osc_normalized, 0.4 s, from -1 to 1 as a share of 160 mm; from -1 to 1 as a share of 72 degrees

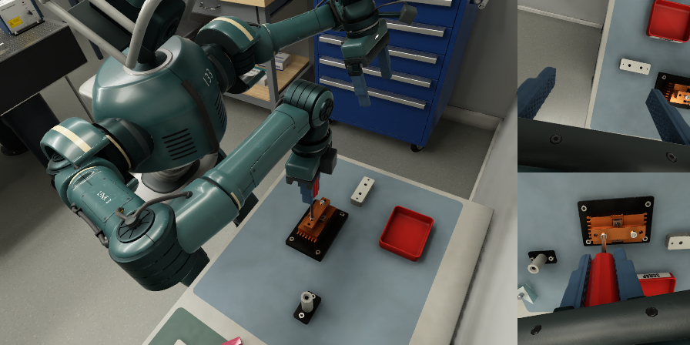R 389 13 163, 1 -2 -100, -18 98 -2, 24. L 397 274 244, 32 0 -95, 0 -100 0, 102. Base. Camera 622 -361 704, -48 49 -73, 80 58 -13

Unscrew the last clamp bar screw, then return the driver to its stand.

[0.000, -0.004, 0.106, -0.004, 0.002, -0.026, 1.00, 0.000, 0.000, 0.000, 0.000, 0.000, 0.000, -0.85, 0.000, 0.000, 0.000]
